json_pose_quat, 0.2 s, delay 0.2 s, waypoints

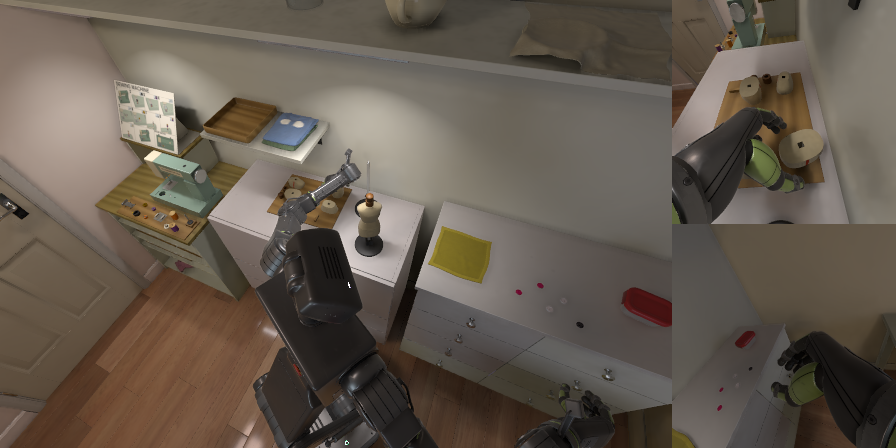R 404 -459 338, 70 42 -58, 51 -86 -1, 27, tips 15 26 124, 21 68 126, 4 68 125, -12 68 121, -28 71 110. L 488 603 84, 39 25 -89, 73 -67 13, 81, tips 15 1 124, 24 -95 125, 6 -95 125, -10 -41 66, -21 -39 60. Base. Camera -50 -282 1147, 30 53 -80, 82 -57 -7
{"right": {"position": [0.404, -0.459, 0.338], "rotation": [0.125, -0.858, -0.232, -0.441], "gripper": 0.027, "thumb": [0.015, 0.026, 0.124], "index": [0.021, 0.068, 0.126], "middle": [0.004, 0.068, 0.125], "ring": [-0.012, 0.068, 0.121], "little": [-0.028, 0.071, 0.110]}, "left": {"position": [0.488, 0.603, 0.084], "rotation": [0.034, -0.884, -0.403, -0.235], "gripper": 0.081, "thumb": [0.015, 0.001, 0.124], "index": [0.024, -0.095, 0.125], "middle": [0.006, -0.095, 0.125], "ring": [-0.010, -0.041, 0.066], "little": [-0.021, -0.039, 0.060]}, "base": [0.000, 0.000, 0.000]}

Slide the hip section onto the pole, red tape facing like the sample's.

{"right": {"position": [0.403, -0.459, 0.339], "rotation": [0.122, -0.857, -0.232, -0.445], "index": [0.021, 0.069, 0.126], "middle": [0.003, 0.068, 0.125]}, "left": {"position": [0.486, 0.614, 0.063], "rotation": [0.033, -0.884, -0.402, -0.237], "middle": [0.007, -0.095, 0.125], "ring": [-0.010, -0.040, 0.067]}, "base": [0.000, -0.001, -0.001]}
